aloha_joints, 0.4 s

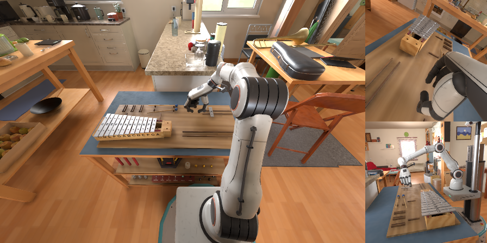R joints 6 28 84 7 99 -132, 597 73 797, -16 2 -99, 4 100 2, 11, tips 24 43 155, 25 90 156, 9 62 105, -14 57 94, -31 55 84. Torso joints 284. Base. Head 0 48. Camera 21 156 1349, 67 0 -74, 0 -100 0
[0.112, 0.488, 1.468, 0.126, 1.726, -2.297, 0.08, 0.024, 0.043, 0.155, 0.025, 0.090, 0.156, 0.009, 0.062, 0.105, -0.014, 0.057, 0.094, -0.031, 0.055, 0.084, 0.284, 0.000, 0.000, 0.000, 0.001, 0.836]

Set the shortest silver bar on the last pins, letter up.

[0.237, 0.671, 1.235, 0.018, 1.876, -2.430, 0.08, 0.024, 0.043, 0.155, 0.025, 0.090, 0.156, 0.009, 0.062, 0.105, -0.014, 0.057, 0.093, -0.030, 0.055, 0.084, 0.284, 0.000, 0.000, 0.000, 0.003, 0.837]
